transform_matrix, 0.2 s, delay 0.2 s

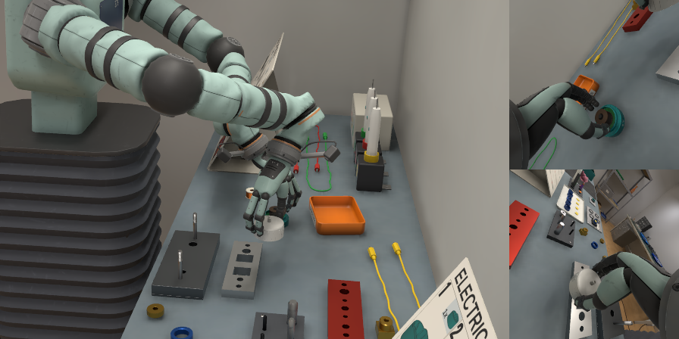R 445 -328 102, 0 0 -100, -57 -82 0, 47, tips 15 9 105, 18 69 105, 3 68 105. L 454 -134 45, 0 0 -100, -98 18 0, 37, tips 13 -16 104, 18 -64 105, 4 -66 105. Base. Camera 466 -1408 672, -4 92 -40, 100 6 3
right matrix: 0.822 -0.570 -0.003 0.445 -0.570 -0.822 -0.003 -0.328 0.000 0.004 -1.000 0.102; gripper: 0.047; thumb: 0.015 0.009 0.105; index: 0.018 0.069 0.105; middle: 0.003 0.068 0.105
left matrix: -0.177 -0.984 0.000 0.454 -0.984 0.177 0.003 -0.134 -0.003 0.001 -1.000 0.045; gripper: 0.037; thumb: 0.013 -0.016 0.104; index: 0.018 -0.064 0.105; middle: 0.004 -0.066 0.105
base: 0.000 0.000 0.000

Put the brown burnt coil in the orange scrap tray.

right matrix: 0.823 -0.568 -0.003 0.445 -0.568 -0.823 -0.004 -0.328 0.000 0.004 -1.000 0.102; gripper: 0.032; thumb: 0.016 0.024 0.103; index: 0.017 0.059 0.104; middle: 0.003 0.063 0.104
left matrix: -0.177 -0.984 0.000 0.455 -0.984 0.177 0.002 -0.134 -0.002 0.000 -1.000 0.035; gripper: 0.027; thumb: 0.013 -0.021 0.104; index: 0.018 -0.058 0.105; middle: 0.004 -0.060 0.105
